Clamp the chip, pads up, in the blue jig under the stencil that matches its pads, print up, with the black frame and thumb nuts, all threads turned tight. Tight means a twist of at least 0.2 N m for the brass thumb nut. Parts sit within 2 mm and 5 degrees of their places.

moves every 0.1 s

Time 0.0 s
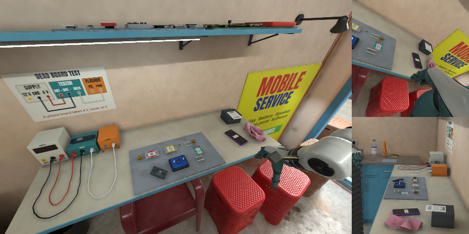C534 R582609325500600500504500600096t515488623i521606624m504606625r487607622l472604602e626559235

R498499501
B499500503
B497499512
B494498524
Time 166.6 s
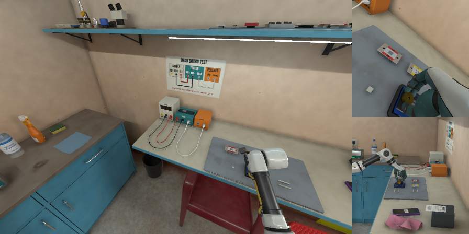C534 R597650357499600501551500586018t515531624i524564625m506564625r491540557l479540552e572629260

R500498500499556499500
R500498499499556499500
R500498499499555499500r500502499l500501499
R499498499498555499500
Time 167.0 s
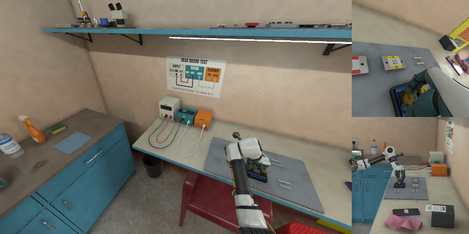C535 R598650356499600501598501521018t515530624i524563625m506564625r490542556l478542551e556626274

R499498499498555499500
R499498499499555499500
R500498498500553499500
R500497498500547499500
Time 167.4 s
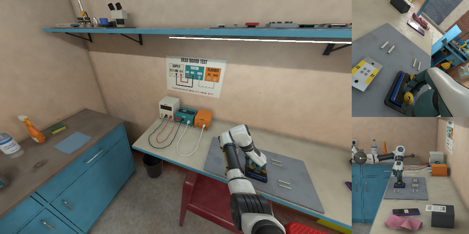C535 R598650356500600500584500446018t515530624i524563625m506563625r490543556l478542551e553612291

R500498498500542500500
R499498498500531500500
R499497498500514500500
hold
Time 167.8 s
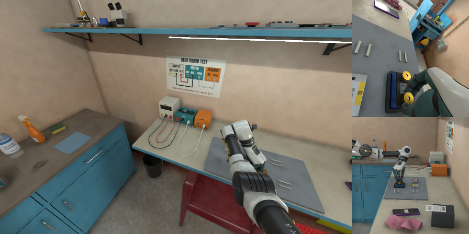C535 R598650356500600500560500420018t515530624i524563625m506563625r490543556l478542551e555599301

hold
R499498498500497500500t501509498i499496499m500497499
R499498498500491500500t500503500i500499500m500499500
R499498498500477500500t500499500i500501500m500501500
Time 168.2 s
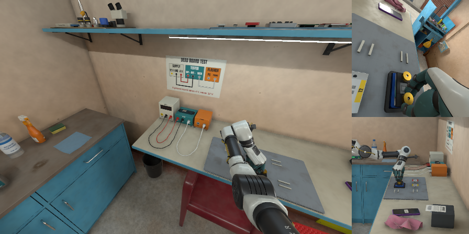C535 R598650356500600500568500426020t516529625i524564625m506564625r490543556l478542551e554601300

R499498499500464500500t500497500i500503500m500504500
R499499499500456500500i500504500m500504500
R499499499500449500500t499498500
R499499499500447500500i500501500
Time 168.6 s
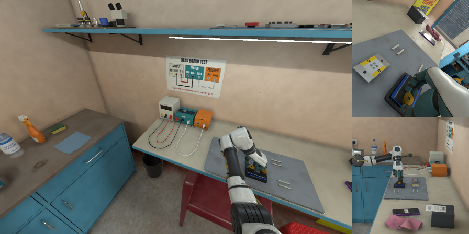C535 R598650356500600499599500485026t515526625i524567625m506568625r490543556l478542551e553617286

R499498499500445500500r500498502l500499501
R499498499501445500500i500501500r500497504l501498505
R499498499501445500500r500498506l500498504
R499498499500446500500m501501500l501498504
